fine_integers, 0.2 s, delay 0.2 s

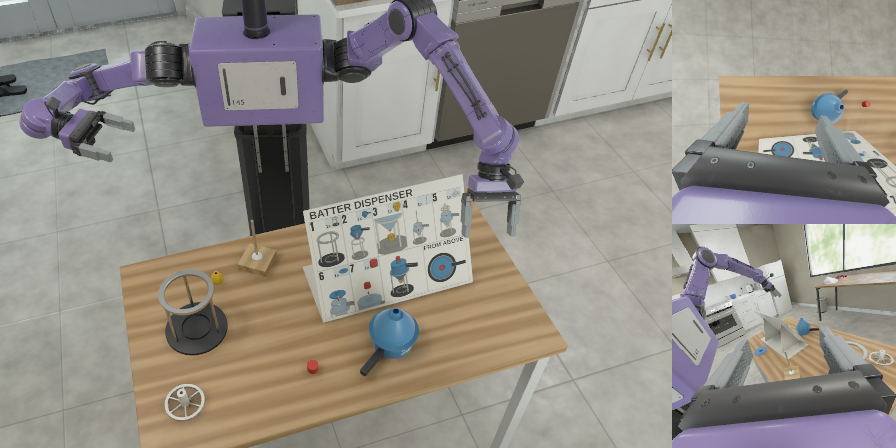R 352 -321 1166, 35 94 -7, 93 -35 -7, 94. L 593 517 1074, 50 -3 -87, 5 -100 6, 94. Base. Camera 1531 131 2132, -68 3 -74, 5 100 0
35222,-32136,116618,-15468,-9957,-13724,9400,59253,51717,107367,29853,969,7995,9400,0,0,0

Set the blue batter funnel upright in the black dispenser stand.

35733,-31976,116469,-15491,-9946,-13670,9400,59537,51882,107078,29898,965,7879,9400,9650,501,1054
